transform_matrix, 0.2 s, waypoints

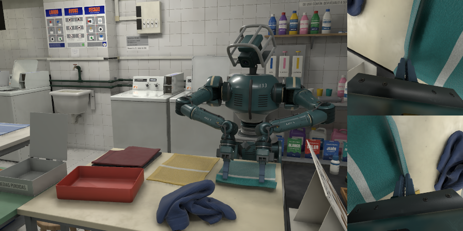R 588 -60 861, 42 0 -91, 91 0 42, 4. L 584 88 862, 42 1 -91, -91 -1 -42, 4. Base. Camera 1801 116 1397, -93 -31 -22, -31 95 -2
right matrix: 0.002 0.907 0.421 0.588 1.000 -0.001 -0.002 -0.060 -0.001 0.421 -0.907 0.861; gripper: 0.004
left matrix: 0.014 -0.908 0.419 0.584 -1.000 -0.009 0.014 0.088 -0.009 -0.419 -0.908 0.862; gripper: 0.004
base: 0.000 0.000 0.000

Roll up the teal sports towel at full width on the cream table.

right matrix: 0.003 0.871 0.492 0.583 1.000 0.001 -0.007 -0.060 -0.006 0.492 -0.871 0.863; gripper: 0.002
left matrix: 0.014 -0.871 0.490 0.578 -1.000 -0.009 0.011 0.088 -0.005 -0.490 -0.871 0.863; gripper: 0.002
